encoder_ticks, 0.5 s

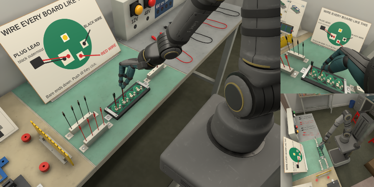R joints 33 11 25 142 119 24 -108, 431 57 112, 7 47 -88, 100 -9 3, 0, tips 13 32 105, 14 45 106, 6 38 54. Torso joints 534. Base. Camera 18 404 635, 47 -49 -73, -75 -66 -4
2418,2172,2336,3663,3399,2317,817,0,13,32,105,14,45,106,6,38,54,534,0,0,2048

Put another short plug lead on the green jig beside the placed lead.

2412,2187,2329,3662,3425,2320,783,0,15,42,102,15,38,104,6,38,54,534,0,0,2048
